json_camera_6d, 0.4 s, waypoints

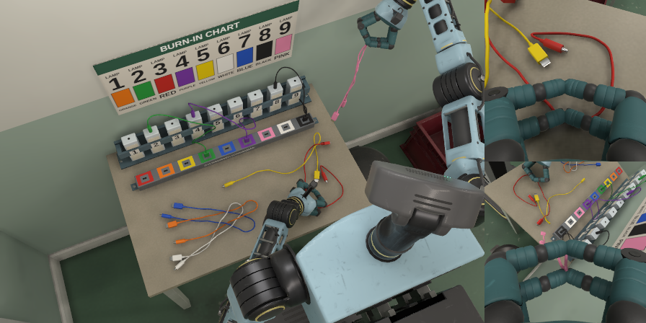R 338 -316 1200, -49 67 56, -85 -50 -14, 0, tips 19 -4 109, 19 6 110, -19 6 110, -19 -5 109. L 227 104 1391, 53 -18 83, 69 66 -30, 0, tips 19 5 109, 19 -6 109, -19 -6 108, -19 5 108. Base. Camera 2125, -1 -41 -91
{"right": {"position": [0.338, -0.316, 1.200], "rotation": [-0.190, 0.545, -0.816, -0.852, -0.505, -0.139], "gripper": 0.000, "thumb": [0.019, -0.004, 0.109], "index": [0.019, 0.006, 0.110], "middle": [-0.019, 0.006, 0.110], "ring": [-0.019, -0.005, 0.109]}, "left": {"position": [0.227, 0.104, 1.391], "rotation": [0.487, -0.733, -0.475, 0.693, 0.655, -0.300], "gripper": 0.000, "thumb": [0.019, 0.005, 0.109], "index": [0.019, -0.006, 0.109], "middle": [-0.019, -0.006, 0.108], "ring": [-0.019, 0.005, 0.108]}, "base": [0.000, 0.000, 0.000]}

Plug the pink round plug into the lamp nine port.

{"right": {"position": [0.334, -0.318, 1.188], "rotation": [-0.180, 0.536, -0.825, -0.856, -0.498, -0.137], "gripper": 0.000, "thumb": [0.019, 0.002, 0.104], "index": [0.019, -0.005, 0.101], "middle": [-0.019, -0.004, 0.101], "ring": [-0.019, 0.004, 0.102]}, "left": {"position": [0.227, 0.107, 1.393], "rotation": [0.485, -0.735, -0.474, 0.693, 0.653, -0.304], "gripper": 0.000, "thumb": [0.019, 0.000, 0.105], "index": [0.019, 0.002, 0.103], "middle": [-0.019, 0.001, 0.103], "ring": [-0.019, -0.001, 0.103]}, "base": [0.000, 0.000, 0.000]}
